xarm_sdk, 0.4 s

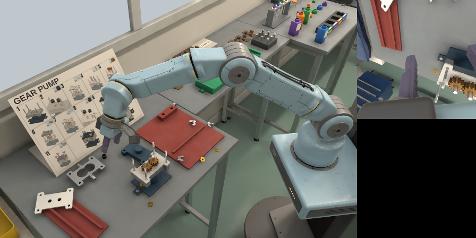R 785 27 169, 33 24 -91, -44 -82 -37, 61. Base. Camera 641 688 884, -9 -73 -68, -99 12 0
arm.set_servo_cartesian([784.7, 26.6, 169.0, -157.9, -9.6, -32.0])
arm.set_gripper_position(723)
base.move(0.0, 0.0, 0.0)

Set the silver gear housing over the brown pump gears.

arm.set_servo_cartesian([806.5, 23.2, 144.4, -159.3, -17.9, -16.9])
base.move(-0.1, -0.1, 0.0)
